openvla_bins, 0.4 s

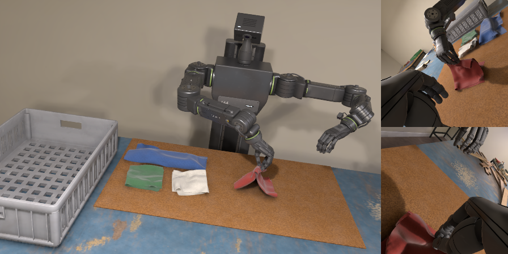R 270 145 1462, -11 90 41, 99 14 -4, 0, tips 13 31 105, 17 42 106, 6 42 106, -11 38 102, -23 40 92. L 522 88 1506, -33 90 28, 82 12 56, 46, tips 12 -10 105, 17 -69 105, 3 -68 105, -11 -69 102, -23 -71 92. Base. Camera 807, 10 -90 -41

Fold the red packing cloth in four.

130 99 117 127 134 131 0 128 128 128 128 128 128 128 128 128 128 128 128 128 128 128 128 128 128 128 128 128 146 128 128 128 128 128 128 128 128 128 128 128 128 128 128 128 128 128 128
